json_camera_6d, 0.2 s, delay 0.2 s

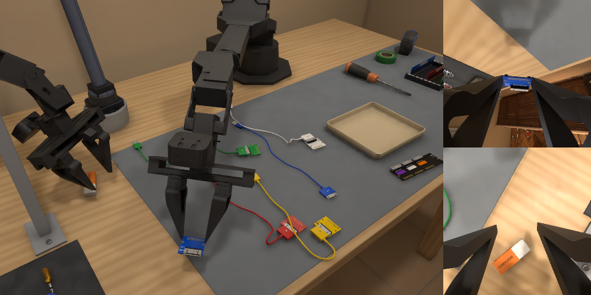R -225 52 676, 37 80 48, -36 60 -72, 48. L -39 123 533, -13 99 0, 98 13 -15, 34. Camera 498, -1 -79 -61
{"right": {"position": [-0.225, 0.052, 0.676], "rotation": [0.857, -0.088, -0.508, -0.363, 0.596, -0.716], "gripper": 0.048}, "left": {"position": [-0.039, 0.123, 0.533], "rotation": [0.153, 0.018, 0.988, 0.980, 0.127, -0.154], "gripper": 0.034}}

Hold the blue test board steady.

{"right": {"position": [-0.225, 0.052, 0.676], "rotation": [0.857, -0.088, -0.508, -0.363, 0.596, -0.716], "gripper": 0.048}, "left": {"position": [-0.052, 0.088, 0.565], "rotation": [-0.020, -0.051, 0.998, 1.000, -0.021, 0.019], "gripper": 0.024}}
